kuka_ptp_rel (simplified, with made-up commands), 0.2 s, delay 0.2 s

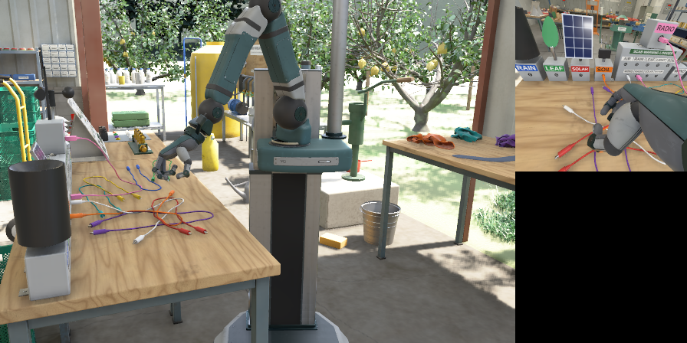R joints 56 12 142 -15 53, 336 -350 130, 54 6 -84, -11 -98 -14, 11, tips 17 28 106, 18 65 107, 6 44 75. Torso joints 657. Base. Camera 1569 -142 482, -97 2 -25, 2 100 1

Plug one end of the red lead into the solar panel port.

PTP_REL {A1 -2.18, A2 -0.68, A3 0.35, A4 -0.05, A5 -6.42}
